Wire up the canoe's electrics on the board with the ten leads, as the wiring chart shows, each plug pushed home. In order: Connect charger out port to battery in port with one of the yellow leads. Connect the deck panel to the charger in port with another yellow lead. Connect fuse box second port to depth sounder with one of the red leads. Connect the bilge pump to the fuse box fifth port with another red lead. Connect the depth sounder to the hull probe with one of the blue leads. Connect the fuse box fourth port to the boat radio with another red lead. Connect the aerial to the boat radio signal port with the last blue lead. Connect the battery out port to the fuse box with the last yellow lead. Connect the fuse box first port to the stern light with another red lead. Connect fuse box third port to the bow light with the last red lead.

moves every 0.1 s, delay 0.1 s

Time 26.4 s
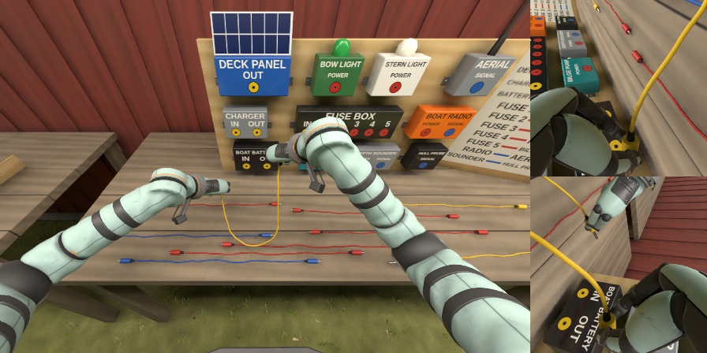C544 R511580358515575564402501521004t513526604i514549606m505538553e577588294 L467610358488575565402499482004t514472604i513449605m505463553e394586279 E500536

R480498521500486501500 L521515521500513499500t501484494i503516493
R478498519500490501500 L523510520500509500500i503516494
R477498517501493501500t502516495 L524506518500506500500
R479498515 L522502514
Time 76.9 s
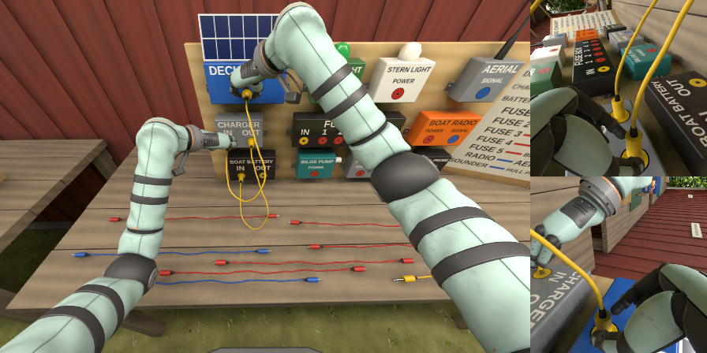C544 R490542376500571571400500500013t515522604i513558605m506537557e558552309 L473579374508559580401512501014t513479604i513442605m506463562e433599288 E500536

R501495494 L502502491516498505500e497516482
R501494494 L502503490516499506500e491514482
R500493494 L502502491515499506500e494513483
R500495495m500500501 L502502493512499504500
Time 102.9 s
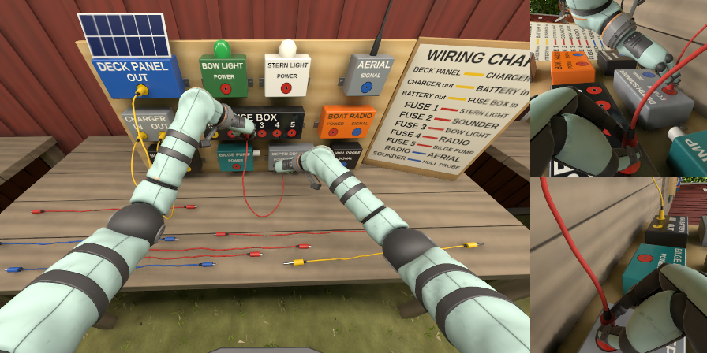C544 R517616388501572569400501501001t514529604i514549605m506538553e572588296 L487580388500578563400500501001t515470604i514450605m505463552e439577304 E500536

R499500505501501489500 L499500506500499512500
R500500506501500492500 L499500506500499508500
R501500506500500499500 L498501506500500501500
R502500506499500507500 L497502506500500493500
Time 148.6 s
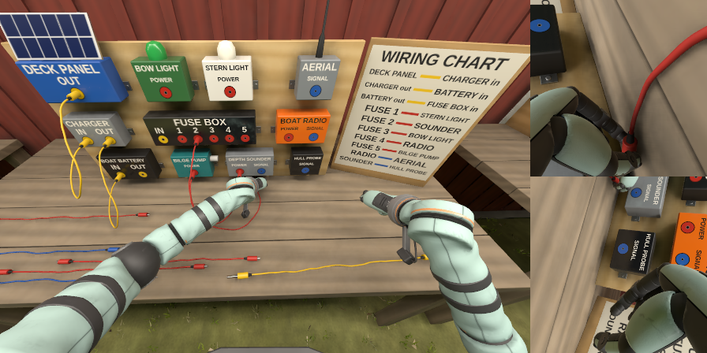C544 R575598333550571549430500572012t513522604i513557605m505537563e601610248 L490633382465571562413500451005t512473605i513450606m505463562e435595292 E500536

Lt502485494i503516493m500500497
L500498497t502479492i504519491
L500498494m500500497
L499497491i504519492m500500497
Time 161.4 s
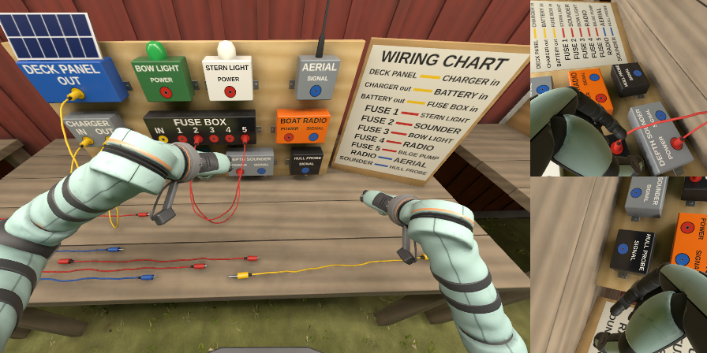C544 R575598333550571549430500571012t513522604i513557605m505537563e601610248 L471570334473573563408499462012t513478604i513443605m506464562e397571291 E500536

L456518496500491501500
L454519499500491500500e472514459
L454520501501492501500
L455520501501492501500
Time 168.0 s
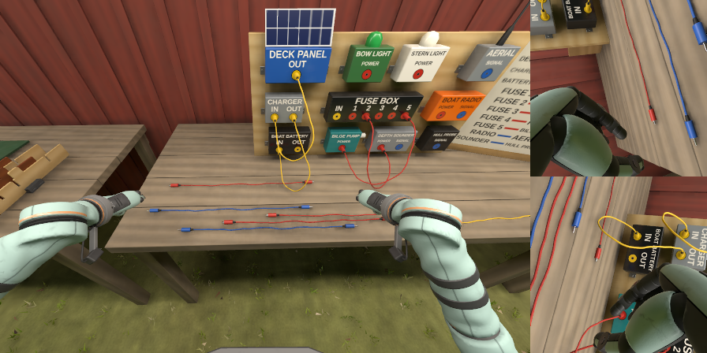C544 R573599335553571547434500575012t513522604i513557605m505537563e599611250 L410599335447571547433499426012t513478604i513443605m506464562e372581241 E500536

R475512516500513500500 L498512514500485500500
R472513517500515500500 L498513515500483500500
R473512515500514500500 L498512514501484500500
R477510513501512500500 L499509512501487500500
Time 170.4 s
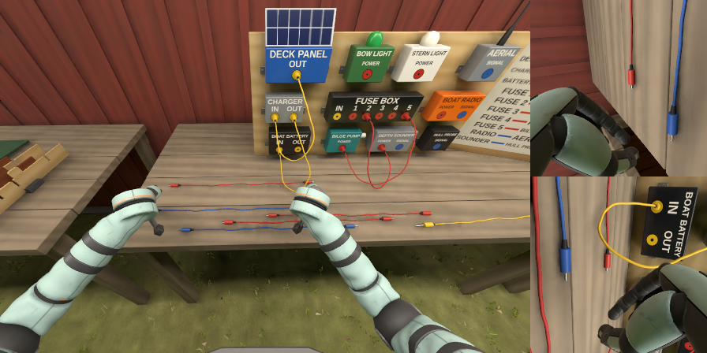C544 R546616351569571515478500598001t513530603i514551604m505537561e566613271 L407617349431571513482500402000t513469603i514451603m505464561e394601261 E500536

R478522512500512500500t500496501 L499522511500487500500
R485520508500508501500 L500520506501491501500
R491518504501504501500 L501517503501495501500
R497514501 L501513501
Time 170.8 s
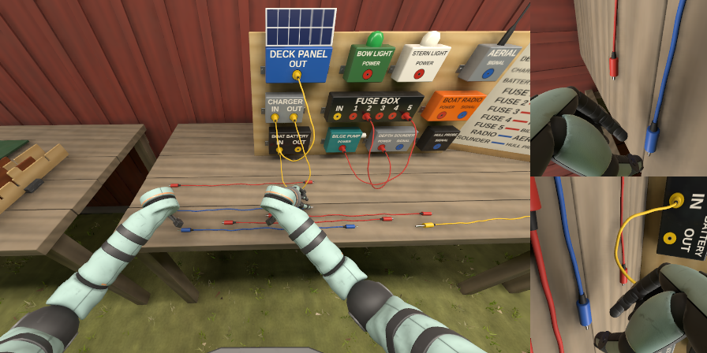C544 R537627356571570502497500600011t512523604i513555605m505537562e554609277 L406627354430571499502500400010t512477605i513445605m505464562e403605266 E500536

R500511499500500501500 L501511500
R501508499 L501508499
R501504499 L501504499
R501501499
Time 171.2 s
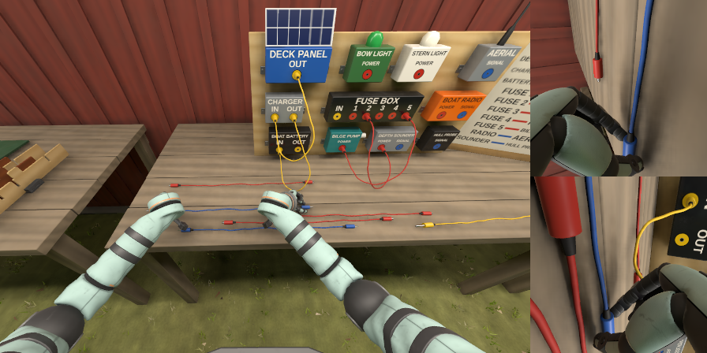C544 R536633357571571501499500600011t512522604i513555605m505537562e552609277 L406633354429571498503500400011t512477605i513445605m505464562e404606266 E500536

hold
Rt501500500
Ri500501501 Lt502501500i500499501
Rt501503500i500499500 Lt501496500i500502501
R502499500t501505500i500496500 Lt501494500i500505500
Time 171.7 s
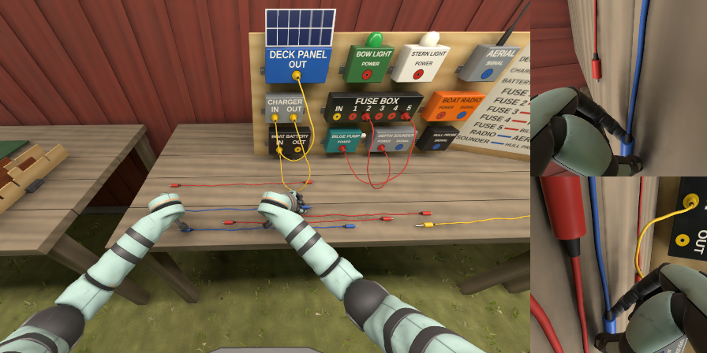C544 R535633357571571501499500600011t512522604i512556605m505537562e552609277 L406633355429571498503501400011t512477605i512445605m505464562e405606267 E500536

R502499500500500500500i501495500 L500499500i501507500
Rt501505500 Lt501494500i501508500
Rt501504500i501495500 Lt501495500i501508499
R501499499t501504500i501494500 L500499498t500499500i501508499
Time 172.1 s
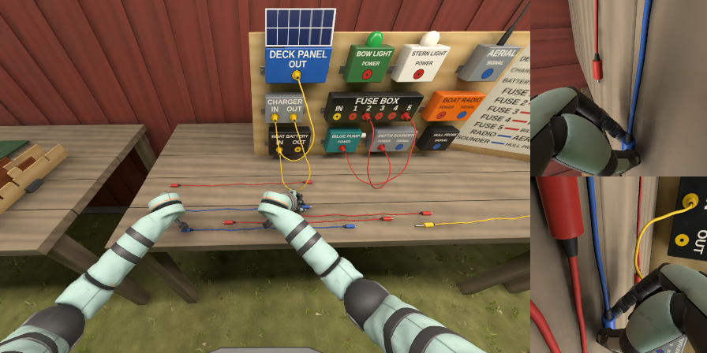C544 R536633357571571501499499600005t512527604i513553606m505537562e553609277 L406633355429571498503501400003t512471605i513448607m505464562e404606266 E500536

Rt501504500i501493500 Lt501494498i502511497
Rt500501500i500496499 Lt502488495i503516494m501500498
Rt501507498i502491497m500500499 Lt502482493i503519492m501500497
R501496499500499500500t502513495i503486494m500500497 L501496498500501500500
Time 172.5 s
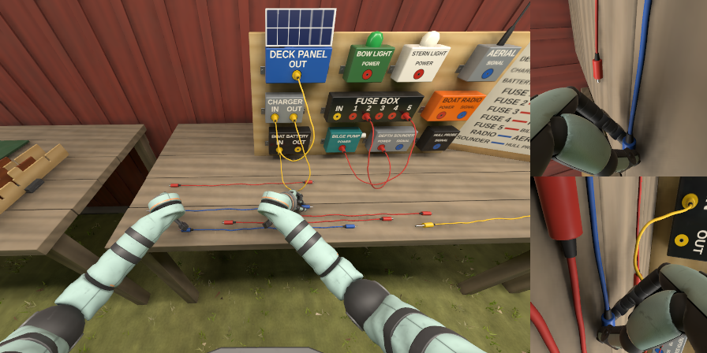C544 R536633357571571501499499600003t512528605i513551606m505537562e553609277 L406633355429571498503501400001t513471604i513451606m505464561e405606266 E500536

R500492498500497500500t502517494i503483493 L502492498500502500500m500500497
R498486498500495500500t501514495i502486495m500500497 L504485498500505500500t502486495i503515494m500500497
R497481498500493501500t501509497i501492497m500500497 L507480498500508499500t501491497i502510496
R499476496500490501500t501507498i501493498 L512476496499510499500t501492497i502509497m500500497
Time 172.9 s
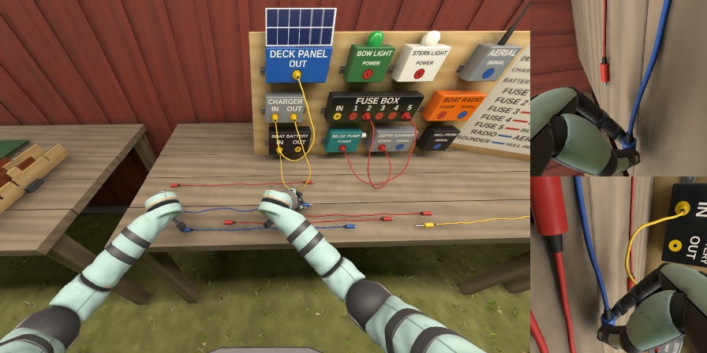C544 R535629357570571505493499600001t513529604i514549606m505537559e554609276 L408629354430571502497501400001t513471604i513451606m506464558e403605265 E500536

R502474493499489500500m500500497 L518474494499511500500i501509497e493495501
R507474491499488500500t501508497i501492497e520502499 L527474491500512500500m500500497e496497501
R512475489500487500500t501510497i501490497m500500498e529500499 L534474489500513500500t501491497e501500501
R517476487500486500500t501511496i502488496m500500498e532501496 L540475486499514499500t501489497i502511497m500499498e505502503
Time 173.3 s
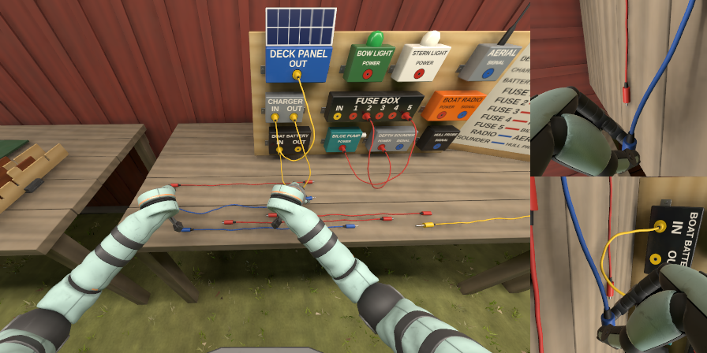C544 R536618355568571517475500597001t513529604i513550606m505537556e560610276 L417619352431571514480500402002t512471604i513451606m506464555e400604265 E500536

R519477485499485501500t501513495i502487495m500500498e531501494 L543476484499515499500t501487496i502513496
R519476485499486501500t502515495i503486495 L544476484499515500500t502486496i503514495
R519476485499486500500t502516494i503484494m500501498 L544476485499514500500t502485495i503516494
R520477485499486500500 L544476485500514499500t502483494i503518493
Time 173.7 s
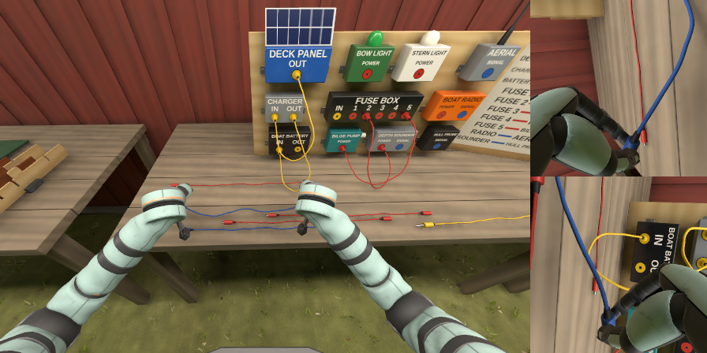C544 R543608349562572531454500589001t513530604i514549606m505537554e573611273 L435608346437572528458499409001t512470604i514451606m506463553e403605266 E500536

R520476486500486501500 L544476484500515499500
R520476485500486501500 L544476484499515500500t503484494
R519476485499486500500 L543476485499514500500t504484494e524500516
R519477485499486500500 L543476485499515499500t505486495i498515494e525499517
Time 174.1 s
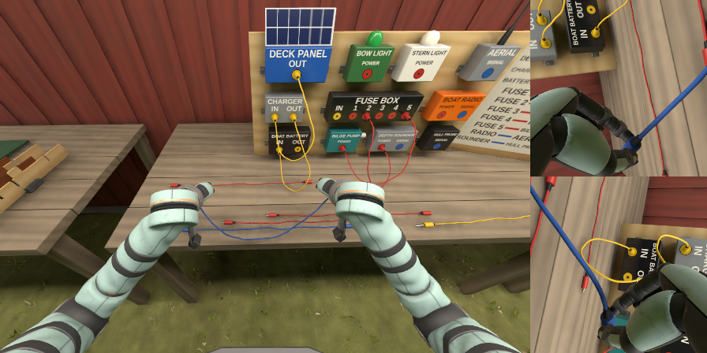C544 R551598343553573544436500576001t513530604i515550606m505538552e585609269 L455598339445573541439499421000t511470604i518452606m506463553e413607271 E500536

R520477486499486500500e532486494 L543477484499515499500t506485494i499517492e529499516
R520477486499486500500e538480494 L542477484499514499500t506484494e533499516
R519477486499486501500 L542476485500514499500t504488496i499512495
R517479487499487501500 L538479486500513499500t505492498i494508497
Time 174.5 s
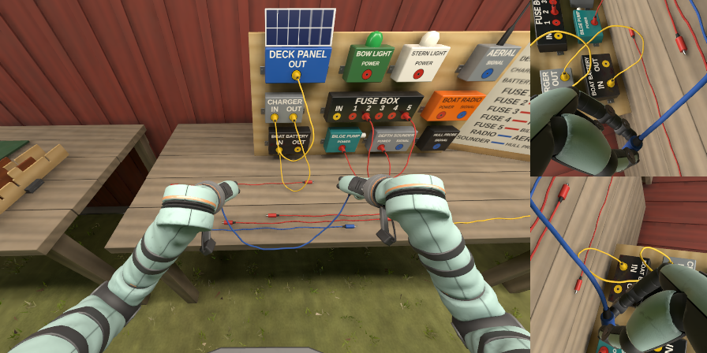C544 R559589337542573554420501560001t513530604i515550606m505538552e599603266 L474589333456574552423499436000t512470604i522453606m506463553e426607278 E500536

R514481489500489500500 L531482488499511499500e521491515
R509486492500493500500t504515494 L522486492499508500500i499509497e507487516
R505491495500495500500t503511497i499489496 L513491495500505500500t501491497i501508497e503490511
R502495497t503506498i499493497 L505495497
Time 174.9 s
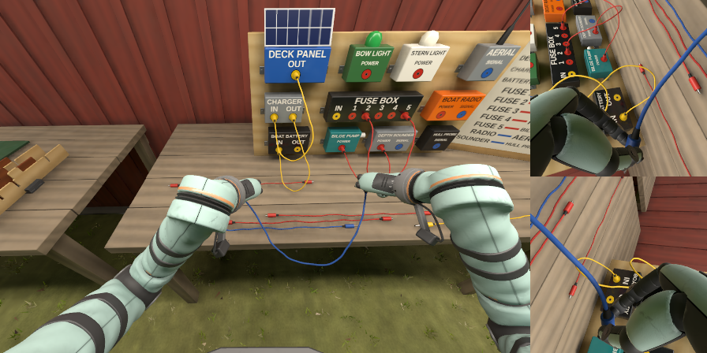C544 R564582333533574559412501548001t513530604i515550606m505538552e608598262 L487582329464574557414499448002t516471605i513451606m506463553e435603285 E500536

L501498498500501499500
Rt501507498i501493498m500500501 Lt499492498
hold
hold
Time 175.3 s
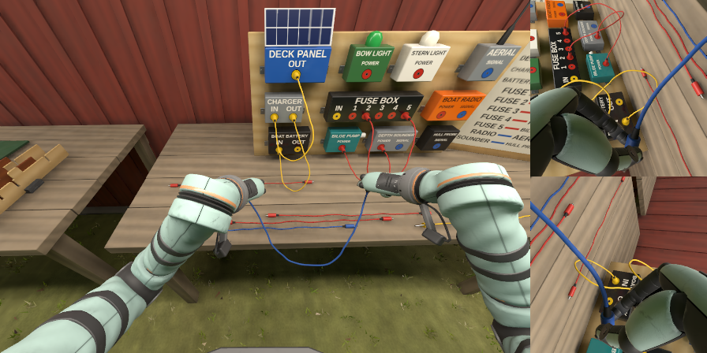C544 R565582333532574559412501547002t515529604i513550606m505538553e609597261 L488582329466574558413499450002t516471605i514451606m506463553e436602286 E500536

hold
R498498499 L497499499
Lt499491497
R498499499t499507498 L498498498
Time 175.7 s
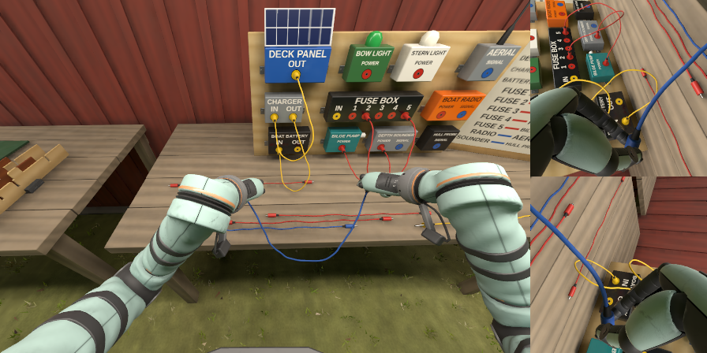C544 R565582333532574559412501547002t515529604i513550606m505538553e609597261 L488582329466574558414499450002t515471605i514451606m506463553e436602286 E500536

hold
R499498499
L499499499
hold
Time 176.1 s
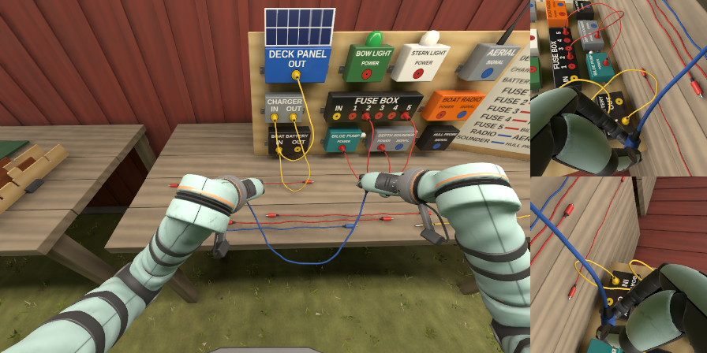C544 R564582333532574559412501547002t514529604i513550606m505538553e609597261 L487582329466574558414499450002t514471605i514450606m506463553e436602285 E500536

hold
hold
B500498500
B502494500
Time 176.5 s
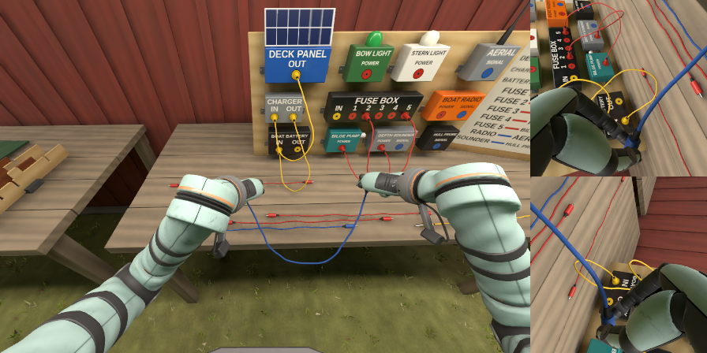C544 R564582333532574559412501547002t514529604i513550606m505538553e609597261 L487582329466574558414499450002t514471605i514450606m506463553e436602285 E500536

B504487500
B506480500
B508473499
B510466499
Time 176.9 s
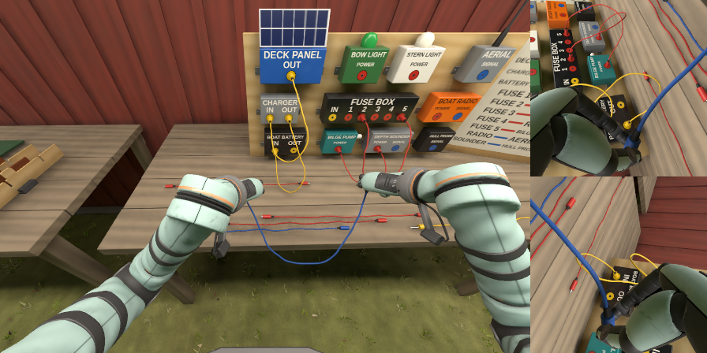C544 R565582333532574559412501547002t514529604i513550606m505538553e609597261 L488582329466574558414500450002t514471605i514450606m506463553e435602285 E500536

Rt499507498 B511460499
B513454499
B514449499
B516445499
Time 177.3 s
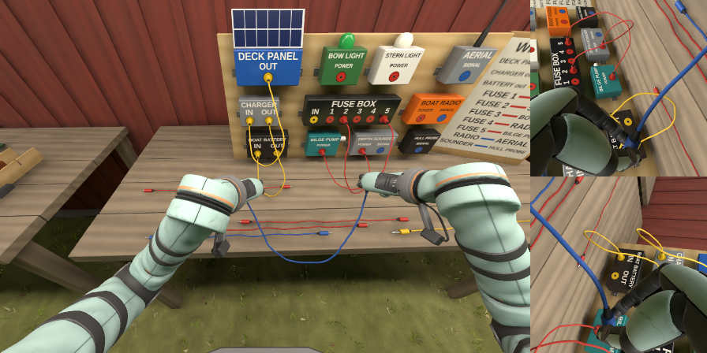C544 R565582333532574559412501547002t513529604i513550606m505538553e607597261 L488582329466574558414500450002t514471605i514450606m506463553e433602285 E500536

B517442499
Lt499492497 B518438499
B518435499
B519434498
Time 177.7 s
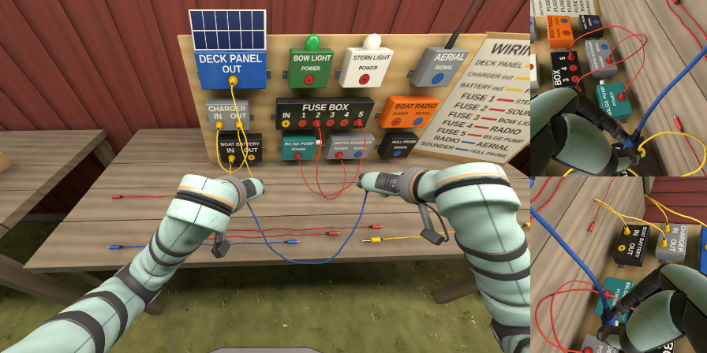C544 R565582333532574559412501547002t513529604i513550606m505538553e606597261 L488582329466574558414499450002t513471604i514451606m506463553e432602284 E500536

B520433498
B520432499
B519432499
B519433498
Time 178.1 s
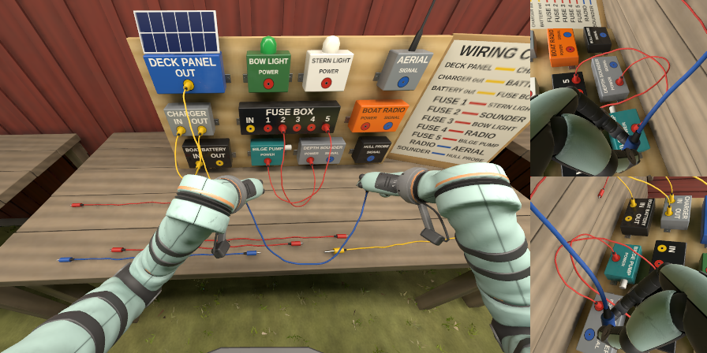C544 R564582333532574559412501547002t513529604i513550606m505538553e605597260 L487582329466574558414499450002t513471604i514451606m506463553e432602284 E500536

R499498498500500500500 B519435498
B518437499
B517440499
B516444499
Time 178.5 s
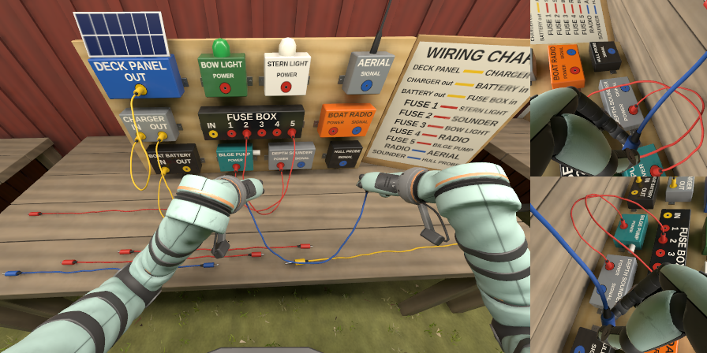C544 R564582333532574559412501547002t513529604i513550606m505538553e605597260 L487582329466574558414499450002t513471604i514451606m506463553e432602284 E500536

B515449499
B513454499
B511460499
B510466499
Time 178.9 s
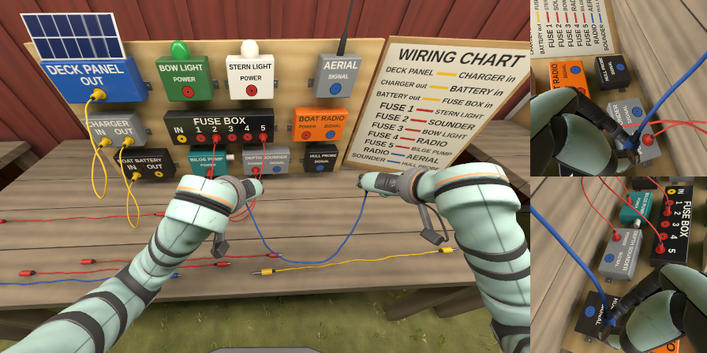C544 R564582333532574559412501547002t513529604i513550606m505538553e606597261 L487582329466574558414499450002t513471604i514451606m506463553e432602284 E500536

B508472500
B506478500
B504485500
Lt502491498 B502492500
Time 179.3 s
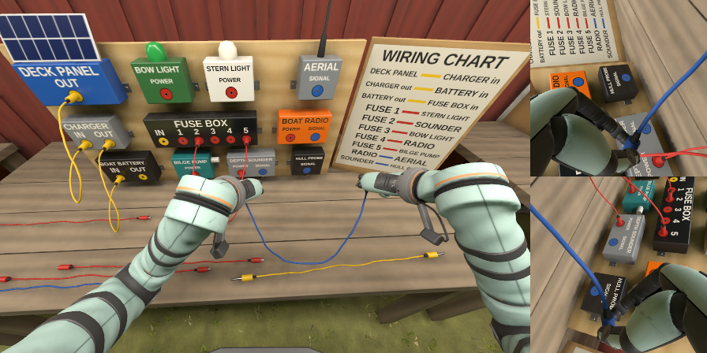C544 R564582333532574559412501547002t513529604i513550606m505538553e607597261 L487582329466574558414499450002t513471604i514451606m506463553e434602285 E500536

hold
hold
hold
hold
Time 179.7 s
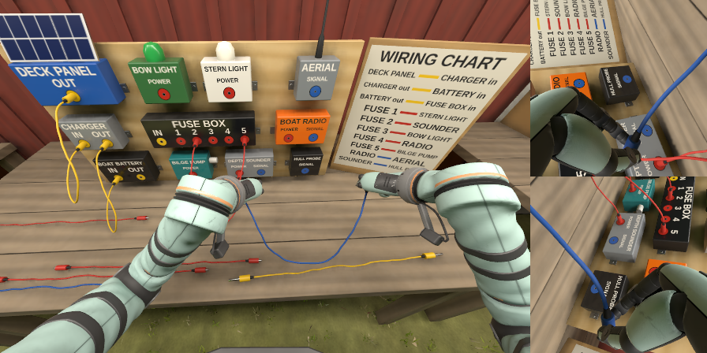C544 R564582333532574559412501547002t513529604i513550606m505538553e609597262 L487582329466574558414499450002t513471605i514450606m506463553e436603285 E500536

hold
hold
hold
hold
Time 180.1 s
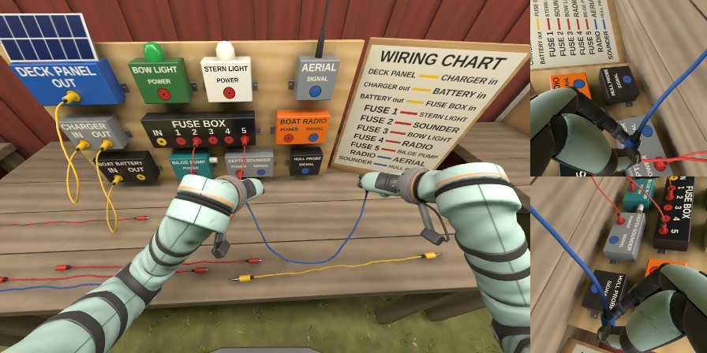C544 R564582333532574559412501547002t513529604i513550606m505538553e609597261 L487582329466574558414499450002t513471605i514450606m506463553e435602285 E500536

R496502502500498500500 L500502502500502500500
R493507505500496500500 L502507506500504500500
R488514510500493500500 L503514512500506500500
R484520515500491500500 L505520517500509499500
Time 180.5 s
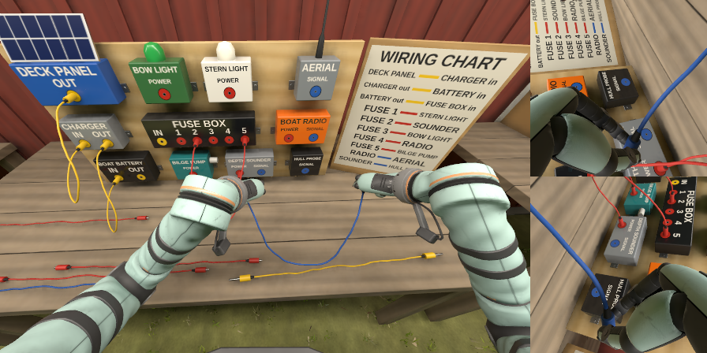C544 R563585335529574560410501543002t513529604i513550606m505538553e608598262 L488584331468574559412499453002t513471605i514450606m506463553e433602286 E500536

R480525519500488500500 L507526522500512499500t501489496i501510497
R477528522500486500500t500509497i502490497e477515504 L508529525500513499500t501488496i501511497
R477530523500486500500t500511497i502489496e476513506 L509531526500514499500t501486495i501513496
R477531523500485501500t500512496i502487495e479510508 L509531527499515499500t501486494i502516494
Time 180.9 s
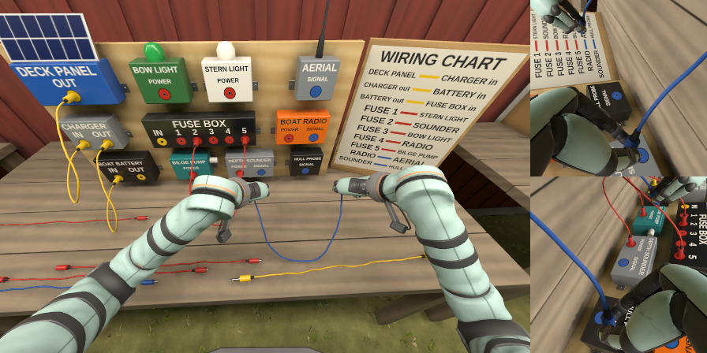C544 R554597345518575564403501526002t512529604i513550606m505538553e600605263 L493597341479575563405499469001t513470604i513450606m506463553e423601285 E500536

R477530523500485501500t501514495i502486494e480506511 L509530527499514499500t501484494i503517494
R478528523500487501500t502516494i503485494m500500499e481503514 L508529527500513499500i503518493
R481524524500489500500e482499516 L507524527501512499500
R485518524500491500500e483496518 L505519526500509499500t502484493i503517493
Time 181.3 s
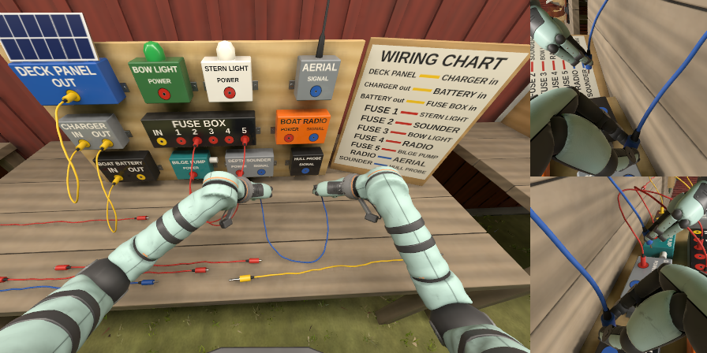C544 R544611355504575566400500505001t512530604i515549605m505538553e591607267 L497610354492576565401499489001t513470604i513451606m506463553e420599285 E500536

R490510521500494500500 L503512523500506499500
R494505518500497500500 L502505519
R497501514 L501501513
R499498509t504513496i499487495 L500499508500501500500t501486495i502514495
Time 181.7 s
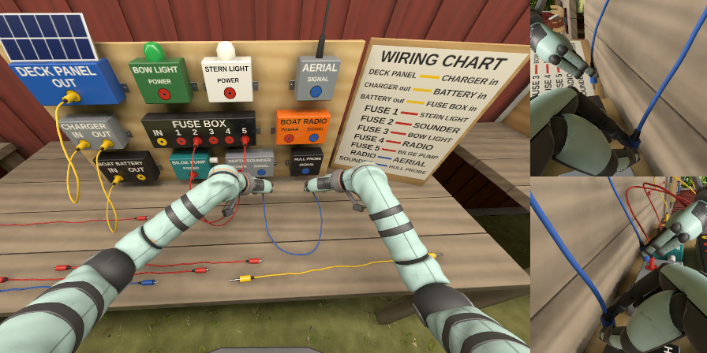C544 R540616365498576565400500497001t511530604i516549605m505538552e586605274 L499616364497576565400500496000t513470604i513451606m506463553e423596289 E500536

R499497504t504508498i498492497 L499498505t501491497i502509497
R499498502t504507498i499493498 Lt500493498i501508498
Ri501494498m500500501 L499498500
R500498499 Li501509497
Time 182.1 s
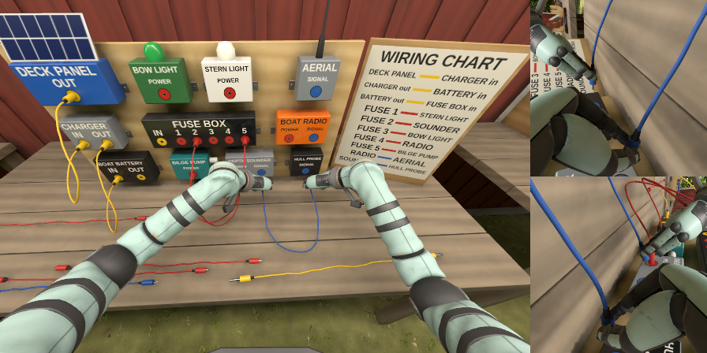C544 R540616367498576566400500497002t513529604i513550606m505538552e585604276 L499616366498576565400500497001t513470604i513450606m506463553e423594290 E500536

Ri501493498
hold
hold
hold
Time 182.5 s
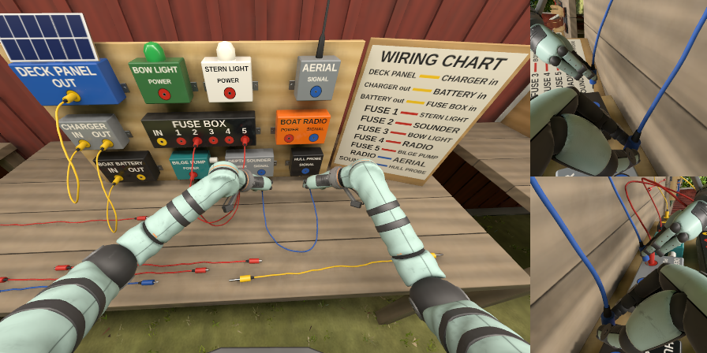C544 R540616367498575566400500497002t514529604i513551606m505538553e585604276 L499616366498576565400500497002t513471604i513451606m506463553e423594290 E500536

L501498499
hold
hold
hold
R500498500501499500500t500507498 L499498499498500500500
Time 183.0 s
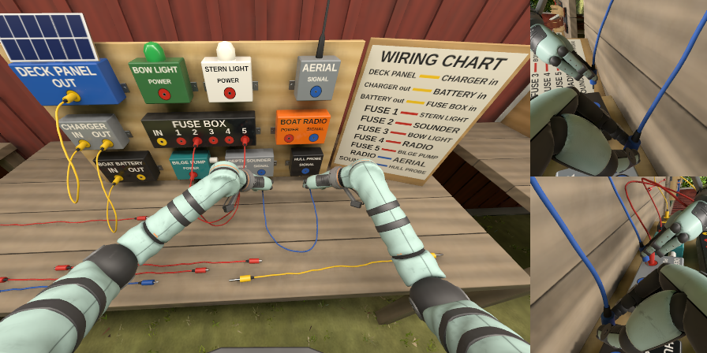C544 R540616367498575566400500497002t514529604i513551606m505538553e585604276 L499616366498576565400500497002t513471604i513451606m506463553e424594290 E500536

R500498501 L499497500495500500500
R500498502501498500500 L500497502492500500500
R500498502 L500496503491500499500
R501498502501499500500 L499496502492500499500
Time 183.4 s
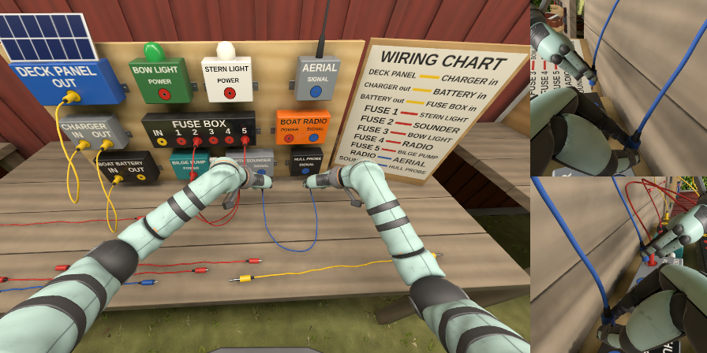C544 R540616368497575566400500495002t513529604i513550606m505538553e585604277 L499615367498580560400500497002t513471604i513451606m506463553e425592293 E500536

R501498501501499500500 L499496501494500500500
R500498500 L500498500496500500500
hold
hold
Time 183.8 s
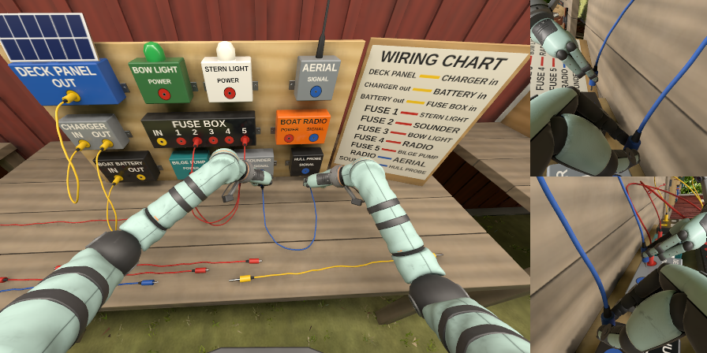C544 R540616369496574567400500494002t513529604i513550606m505538553e585603277 L499615367499586552400500497002t513471604i513451606m506463553e426589295 E500536

L499498499
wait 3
R499498503 L499498503498500500500
R499498508499499500500 L499498509496501500500
R499499512 L499499514494501500500
